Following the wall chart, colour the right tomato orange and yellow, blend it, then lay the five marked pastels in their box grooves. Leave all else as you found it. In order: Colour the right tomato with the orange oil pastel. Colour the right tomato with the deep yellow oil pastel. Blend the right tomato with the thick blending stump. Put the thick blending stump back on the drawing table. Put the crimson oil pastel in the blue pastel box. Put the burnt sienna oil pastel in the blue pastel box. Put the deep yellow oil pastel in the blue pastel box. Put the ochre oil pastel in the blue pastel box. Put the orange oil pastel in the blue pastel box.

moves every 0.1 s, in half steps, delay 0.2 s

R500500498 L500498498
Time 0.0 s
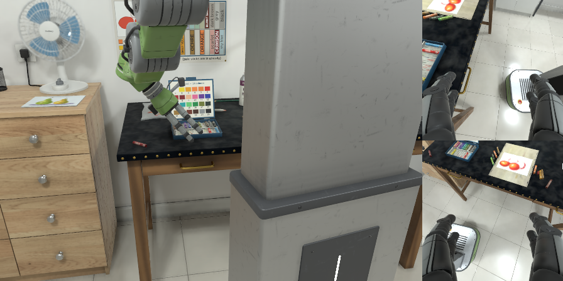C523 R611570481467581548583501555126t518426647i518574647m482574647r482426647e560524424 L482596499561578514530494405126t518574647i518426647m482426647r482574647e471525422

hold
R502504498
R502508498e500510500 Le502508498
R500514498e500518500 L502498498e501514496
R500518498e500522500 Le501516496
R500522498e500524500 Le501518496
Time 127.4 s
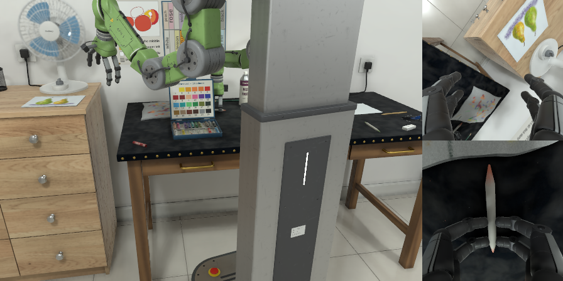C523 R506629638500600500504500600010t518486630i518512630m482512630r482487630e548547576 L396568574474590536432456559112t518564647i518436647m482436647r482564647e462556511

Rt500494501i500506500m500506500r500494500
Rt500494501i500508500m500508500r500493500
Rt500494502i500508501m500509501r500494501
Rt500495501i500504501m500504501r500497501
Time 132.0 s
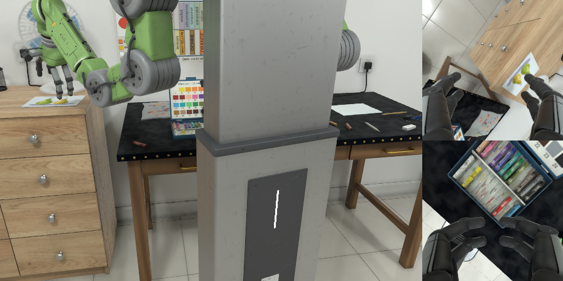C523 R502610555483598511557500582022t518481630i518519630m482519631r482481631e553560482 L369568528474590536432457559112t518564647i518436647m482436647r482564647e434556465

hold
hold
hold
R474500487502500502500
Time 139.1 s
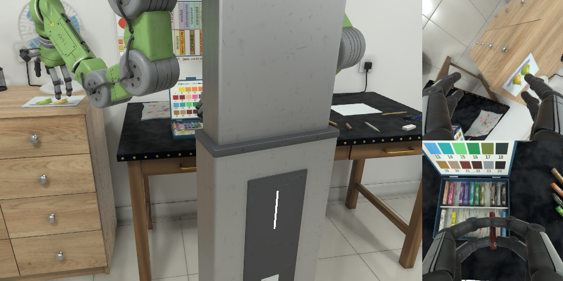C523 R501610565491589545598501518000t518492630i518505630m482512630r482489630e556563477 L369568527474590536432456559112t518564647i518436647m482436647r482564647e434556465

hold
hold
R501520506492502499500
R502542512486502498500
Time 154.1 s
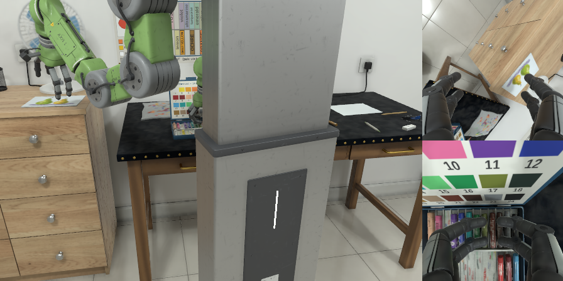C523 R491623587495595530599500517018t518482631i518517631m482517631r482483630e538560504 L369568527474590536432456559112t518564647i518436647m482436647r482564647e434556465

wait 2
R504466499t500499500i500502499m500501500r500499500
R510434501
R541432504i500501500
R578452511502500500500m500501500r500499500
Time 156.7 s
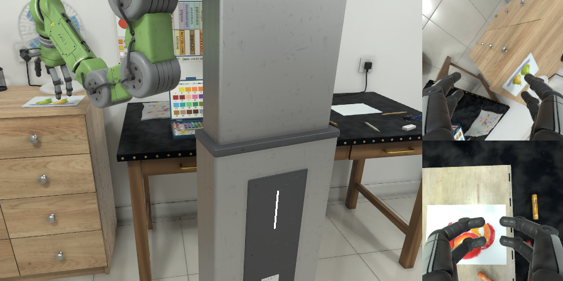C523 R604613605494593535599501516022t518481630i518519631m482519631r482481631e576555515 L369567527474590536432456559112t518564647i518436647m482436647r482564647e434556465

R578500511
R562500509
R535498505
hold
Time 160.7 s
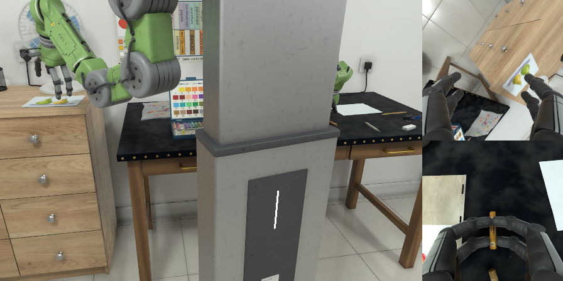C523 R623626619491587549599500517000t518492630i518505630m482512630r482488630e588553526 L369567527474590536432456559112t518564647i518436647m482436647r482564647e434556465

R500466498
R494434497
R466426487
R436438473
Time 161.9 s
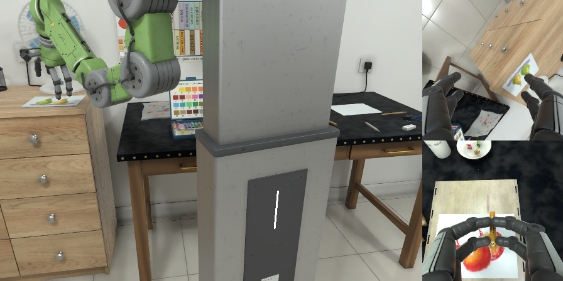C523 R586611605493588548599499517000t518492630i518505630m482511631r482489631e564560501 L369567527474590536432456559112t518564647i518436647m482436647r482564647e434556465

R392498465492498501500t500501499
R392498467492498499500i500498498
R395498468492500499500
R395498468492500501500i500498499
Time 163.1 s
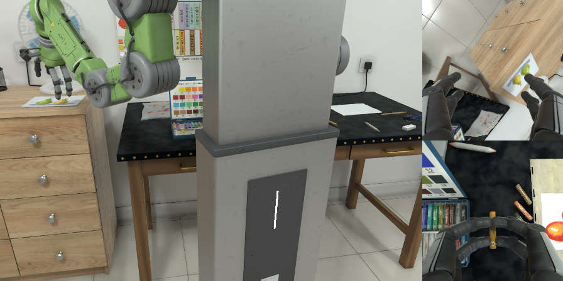C523 R516610582494593537599499517000t518492630i518505630m482511631r482489631e551558488 L369568527474590536432456559112t518564647i518436647m482436647r482564647e434556465

R407498444508500503500
R411500440510500503500
R414498446508498503500
R419498455
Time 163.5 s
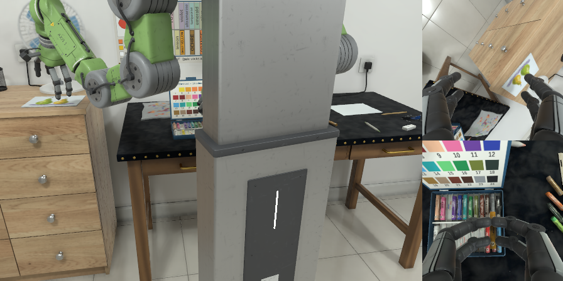C523 R495610571494590542599499516000t518492630i518505630m482511631r482489631e549558485 L369568527474590536432456559112t518564647i518436647m482436647r482564647e434556465

R429498466500500502500
R442500474
R468500486
R491498495
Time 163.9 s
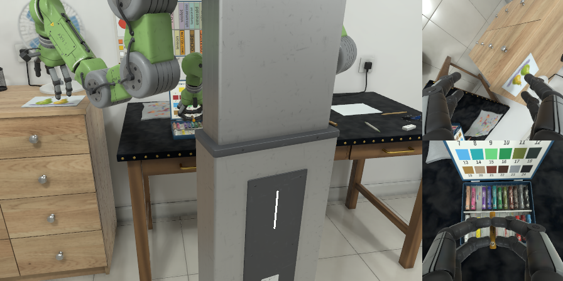C523 R478610562493589545599499516000t518492630i518505630m482511631r482489631e543557487 L369568527474590536432456559112t518564647i518436647m482436647r482564647e434556465

hold
hold
hold
hold
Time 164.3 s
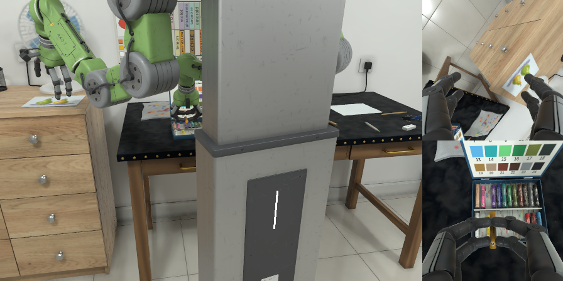C523 R475610561493589545599500516000t518492630i518505630m482511631r482489631e542557487 L369568527474590536432456559112t518564647i518436647m482436647r482564647e434556465

R504500499
hold
R504498499
hold
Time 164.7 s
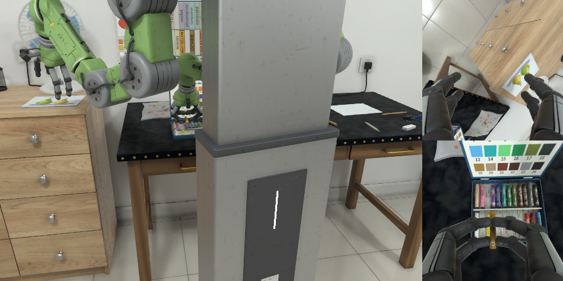C523 R475610561493589545599500516000t518492630i518505630m482511631r482489631e542557487 L369568527474590536432457559112t518564647i518436647m482436647r482564647e434556465

hold
hold
R501520506492500499500
R501542510486500498500
R501546508484500498500t500502499
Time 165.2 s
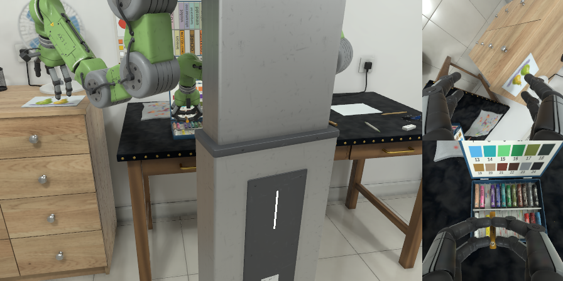C523 R476612562493590543599500516000t518492630i518505630m482511631r482489631e541557488 L369568527474590536432456559112t518564647i518436647m482436647r482564647e434556465

R501540504484500498500
R502530502488500498500
R504520499492500499500
R504510497494500501500
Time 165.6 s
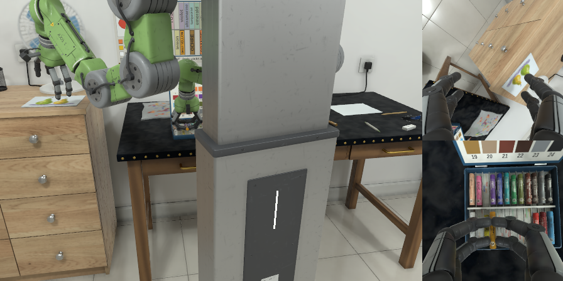C523 R475621563495595532599500516000t518492630i518505630m482511631r482489631e537557493 L369568527474590536432457559112t518564647i518436647m482436647r482564647e434556465

R502502498498500500500
hold
hold
Rt500501499
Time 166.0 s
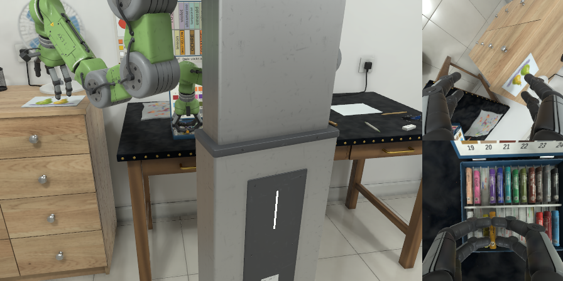C523 R475623563495595530599500516000t518492630i518505630m482511631r482489631e537557493 L369568527474590536432456559112t518564647i518436647m482436647r482564647e434556465

Rt500498500i500501500m500499499r500501499
Rt500493500i500508500m500503499r500497499
Rt500491500i500512500m500506500r500494500
Rt500492500i500511500r500494500
Rt500496500
Rr500498500
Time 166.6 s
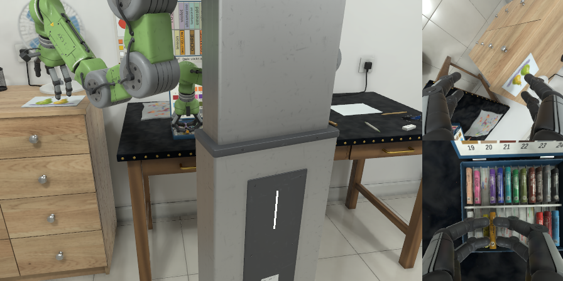C523 R475623563495595530599500516012t518485630i518513630m482515630r482485630e537557493 L369568527474590536432456559112t518564647i518436647m482436647r482564647e434556465

hold
hold
hold
R504464499t500499500i500501500m500502500r500499500
R510432503
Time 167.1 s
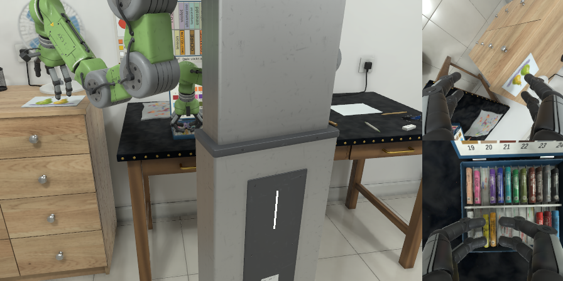C523 R475623563495595530599500516019t518482630i518518630m482517631r482482631e537557493 L369568527474590536432457559112t518564647i518436647m482436647r482564647e434556465

R542434510500498500500i500501500
R576454522500496500500
R596476535500494500500
R603494544502494500500
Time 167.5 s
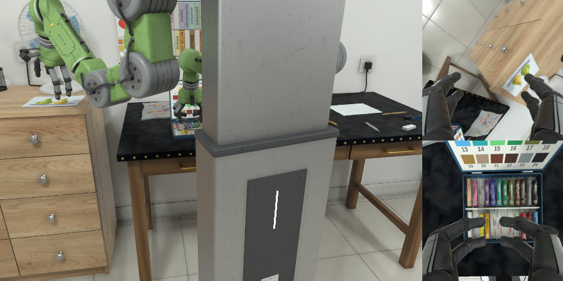C523 R484610565494595530598500518021t518481630i518518630m482519631r482481631e542554491 L368568527474590536432457559112t518564647i518436647m482436647r482564647e434556465

R604502548502494500500
R602502548502494500500
R603502544500494498500
R606502538500496498500
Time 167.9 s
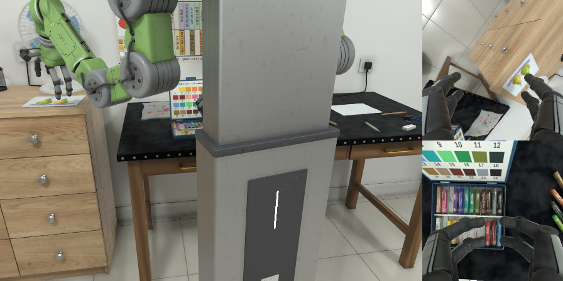C523 R506610575492595530597501523021t518481630i518519630m482519631r482481631e549556489 L369568527474590536432457559112t518564647i518436647m482436647r482564647e434556465

R607500531502496500500
R609502527502496500500
R612502521500496498500
R611502517500496498500
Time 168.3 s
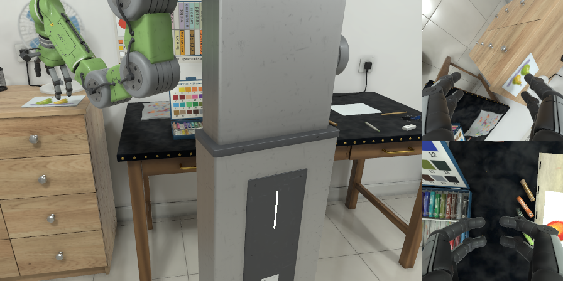C523 R529610583491595530596501527021t518481630i518519630m482519631r482481631e553556489 L369568527474590536432456559112t518564647i518436647m482436647r482564647e434556465

R611502511502494498500e517510504
R612502504502494498500e517512504 Le498502502
R613502500502496500500
R613502496502496500500
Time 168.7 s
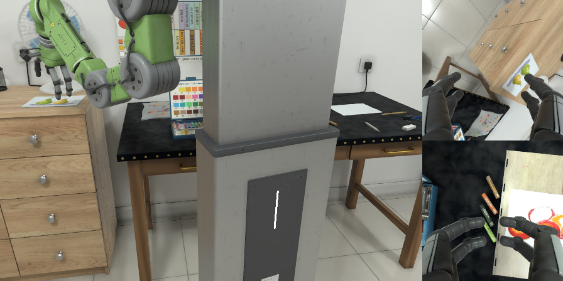C523 R553611585490595530595500531021t518481630i518519630m482519631r482481631e557558490 L369568527474589536432456559112t518564647i518436647m482436647r482564647e434556465

R612502492502496500500
R612502490502496500500
R612502490504494499500
R612504490504494499500
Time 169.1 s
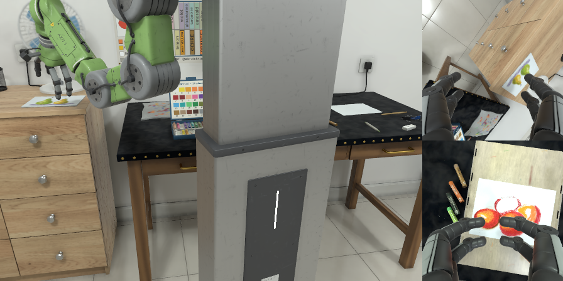C523 R578612584488594531594501534021t518481630i518519630m482519631r482481631e562558492 L369568527474590536432456559112t518564647i518436647m482436647r482564647e434556465

R612502494504494499500
R613502498502494500500
R611502503502496500500
R610502507504496499500
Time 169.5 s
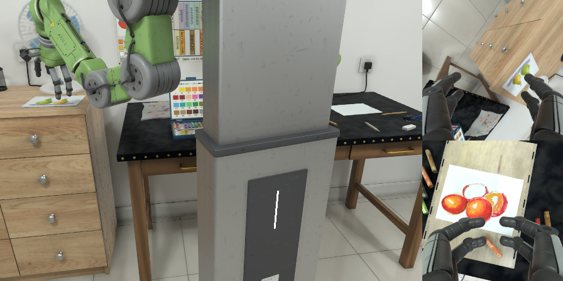C523 R602612583485593532592501539021t518481630i518519630m482519631r482481631e570557498 L369568527474590536432456559112t518564647i518436647m482436647r482564647e434556465

R604502510504494499500
R594500511502496498500
R580500511502498498500
R564500509502498498500
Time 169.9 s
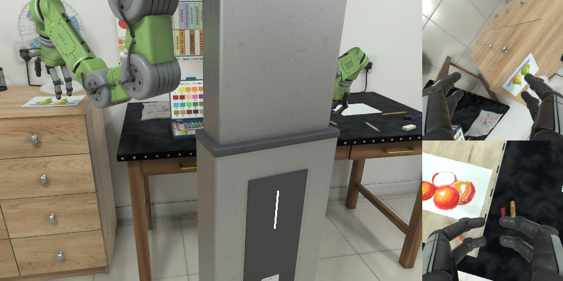C523 R625613585483593534590501543021t518481630i518519630m482519631r482481631e584554507 L369567527474590536432456559112t518564647i518436647m482436647r482564647e434556465

R535498505
R510496501500500498500
hold
hold
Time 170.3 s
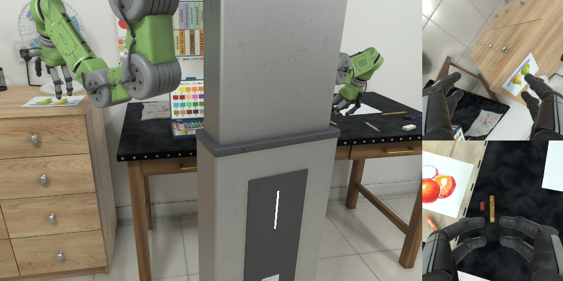C523 R634614587483593534590501544021t518481630i518519630m482519631r482481631e590551511 L369567528474589536432456559112t518564647i518436647m482436647r482564647e434556465

hold
hold
hold
R498498498
hold
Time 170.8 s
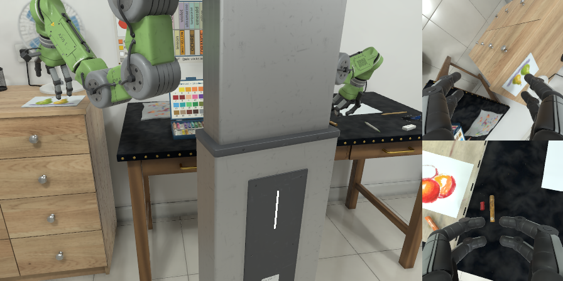C523 R634613587483593534590500544021t518481630i518519630m482519631r482481631e590551510 L369567527474590536432456559112t518564647i518436647m482436647r482564647e434556465

R498498498
hold
hold
R490510516509500505500
R481522535515500508500
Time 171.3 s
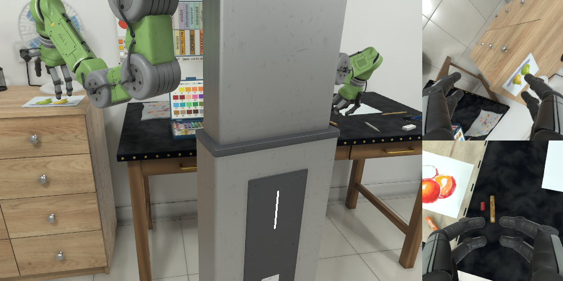C523 R633613587484593534590500544021t518481630i518519630m482519631r482481631e590552510 L369567527474590536432456559112t518564647i518436647m482436647r482564647e434556465

R481530539515500508500
R482534533515500506500
R489536520511500505500
R495536505
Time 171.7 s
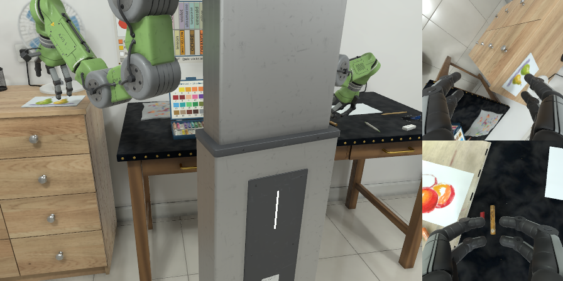C523 R630618594479588542590501544021t518481630i518519630m482519631r482481631e591554512 L369567527474590536432456559112t518564647i518436647m482436647r482564647e434556465

R498528498
R497520496
R500508498
R500502498
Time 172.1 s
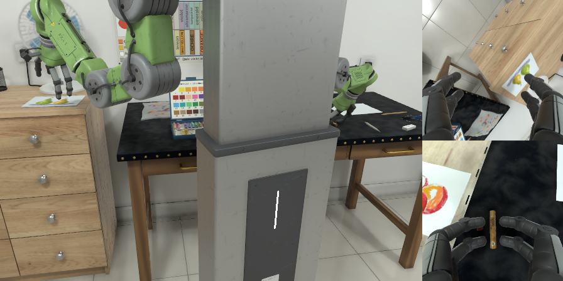C523 R629626596477587545590501544021t518481630i518519630m482519631r482481631e591556513 L369567527474589536432456559112t518564647i518436647m482436647r482564647e434556465

hold
hold
Rt500503500i500497500m500498500r500502500
Rt500505500i500495500m500495500r500505500
hold
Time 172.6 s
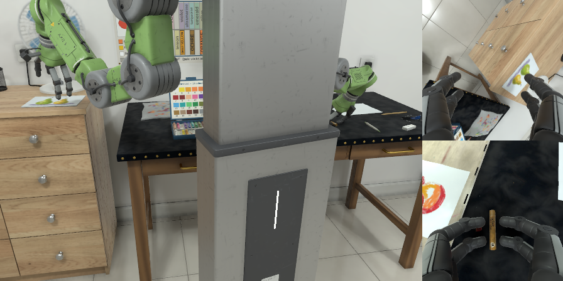C523 R629626596478587545590500544020t518482630i518518630m482519630r482481630e591556513 L369567527474590536432456559112t518564647i518436647m482436647r482564647e434556465

Rt500504500i500495500m500496500r500504500
Ri500495500m500496500r500504500
Rt500502501i500495501m500496501r500504501
Rt500503500i500495500m500496501r500504501
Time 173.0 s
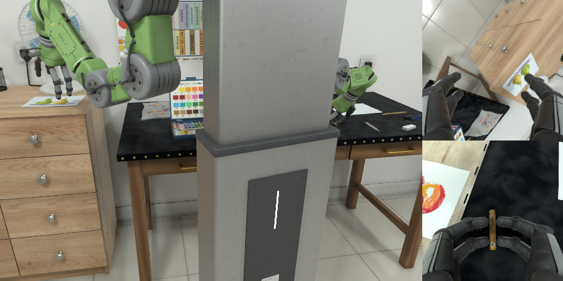C523 R629626596478587545590500544009t518487630i518512630m482514630r482487630e591556513 L369567527474590536432456559112t518564647i518436647m482436647r482564647e434556465

Rt500504500i500495500m500501501r500499501
Rt500504500i500494500
Rt500504500i500496500
Rt500504500
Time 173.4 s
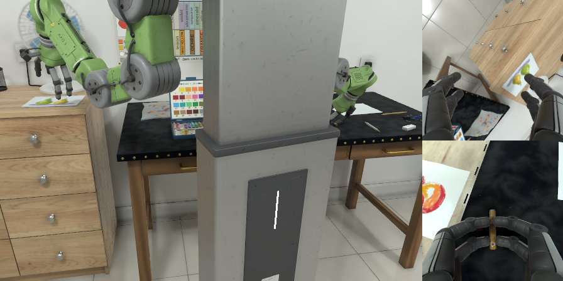C523 R629626596478587545590500544000t518491631i518507631m482512630r482488630e591556513 L369567527474590536432456559112t518564647i518436647m482436647r482564647e434556465

Rt500500499m500500501r500501500
Rt500501498i500496497m500497499r500503499
hold
Ri500496498r500503499
Ri500496498m500497499
hold
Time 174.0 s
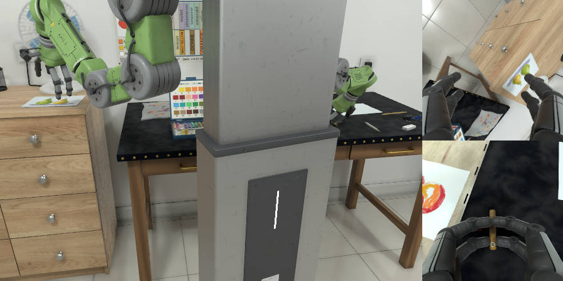C523 R629626596478587545590500544000t518492630i518504631m482512630r482488630e591556513 L369567527474590536432456559112t518564647i518436647m482436647r482564647e434556465

R500496498
R500468498
R494438499
R468428490500502500500
R437438483500504500500e449508467
R412462480498504500500e438518458
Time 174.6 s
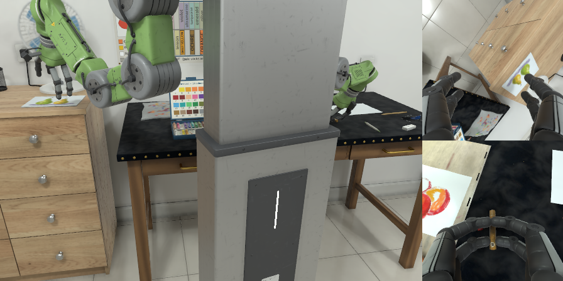C523 R628618596478587545590500544000t518492630i518504630m482512630r482488630e588554510 L369567528474590536432456559112t518564647i518436647m482436647r482564647e434556465

R398484480496504499500i500497498e433522455
R394496481496506499500t500501499
R393500483494506499500
R393500487492506499500
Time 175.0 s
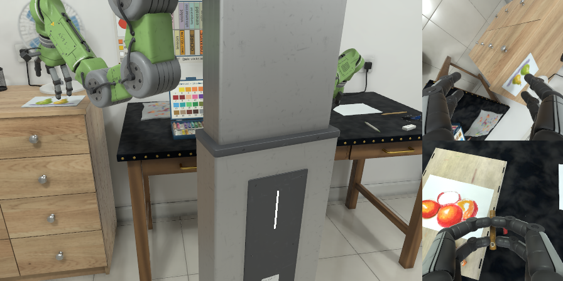C523 R609611592481588544592499540000t518492630i518504630m482512630r482488630e573559500 L369567527474589536432456559112t518564647i518436647m482436647r482564647e434555465

R393498489492506499500
R394498493490506497500
R394498495490504497500
R394498495490504497500
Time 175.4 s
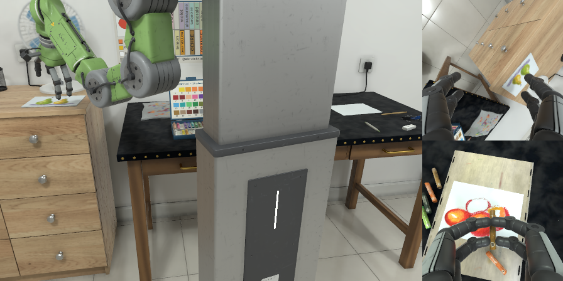C523 R586611589485590540594499535000t518491630i518504630m482512630r482488630e563559493 L369567527474590536432456559112t518564647i518436647m482436647r482564647e434555465

R394498491490506499500
R394498491492506499500
R395498488494504499500i500498499
R397498484494504499500
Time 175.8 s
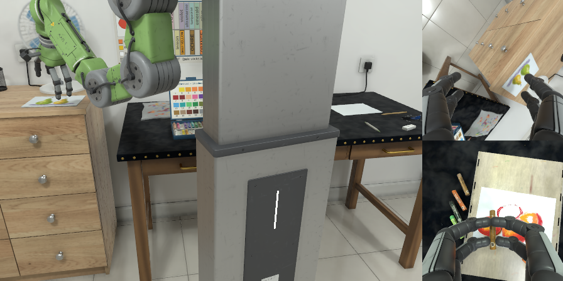C523 R562611588489594534595500531000t518491630i518504630m482512630r482488630e558558490 L369568527474590536432456559112t518564647i518436647m482436647r482564647e434555465

R396498480496504501500
R396498480498504500500
R398498478498504502500
R397498474500506502500
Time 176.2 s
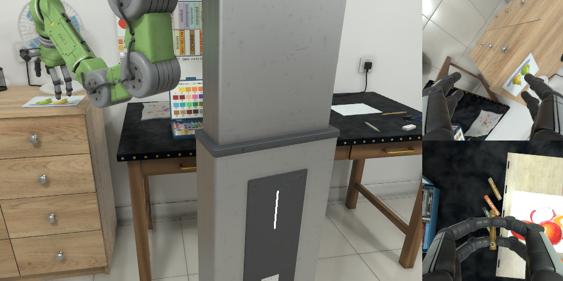C523 R539611585492595531596499528000t518491630i518504630m482512630r482488630e554557489 L369568527474590536432456559112t518564647i518436647m482436647r482564647e434555465

R399498470502506502500
R402498467503504504500
R404500461506504503500
R412500448513504504500e498512474
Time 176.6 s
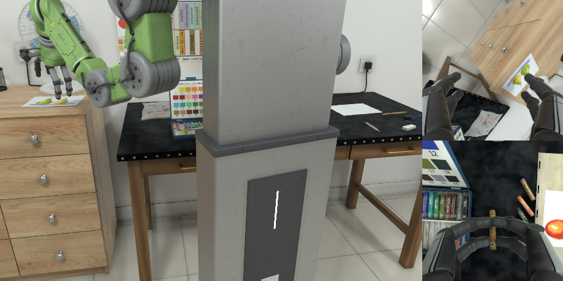C523 R517610579493595532597499523000t518491630i518504630m482512630r482488630e551556488 L369568527474590536432456559112t518564647i518436647m482436647r482564647e434555465

R418498437517504506500e509514462
R425498440515506506500e504510473 Le498500502
R427498452511506505500
R435500469506504503500t500501499
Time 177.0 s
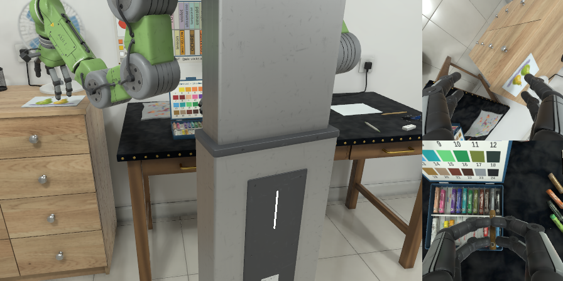C523 R497610568492591541598499520000t518491630i518504630m482512630r482488630e551558482 L369568527474590536432457559112t518564647i518436647m482436647r482564647e434556465

R445500481502502502500
R468500490
R489498495
hold
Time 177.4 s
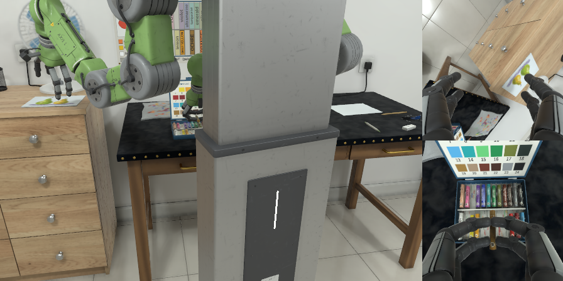C523 R484610562493589545599500516000t518491630i518504630m482512630r482488630e547558484 L369568527474590536432457559112t518564647i518436647m482436647r482564647e434556465

hold
hold
hold
R504500499
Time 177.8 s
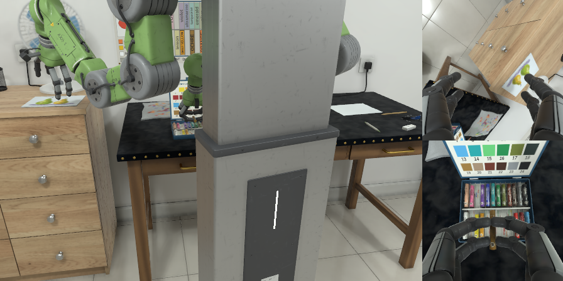C523 R483610562492589545599500517000t518491630i518504630m482512630r482488630e547558484 L369568527474589536432456559112t518564647i518436647m482436647r482564647e434556465

hold
R504498499
hold
hold
